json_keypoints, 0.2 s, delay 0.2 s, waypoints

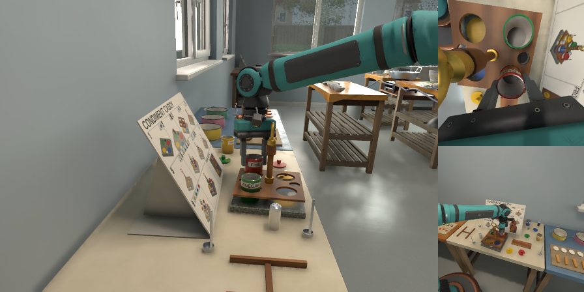R 576 -255 94, -3 8 -100, 92 38 0, 50. Camera 503 576 408, 20 -93 -31, -98 -21 1
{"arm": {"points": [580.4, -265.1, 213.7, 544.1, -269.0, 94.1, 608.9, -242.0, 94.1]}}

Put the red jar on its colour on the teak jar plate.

{"arm": {"points": [580.4, -265.3, 201.2, 548.6, -267.2, 81.6, 604.2, -244.1, 81.6]}}
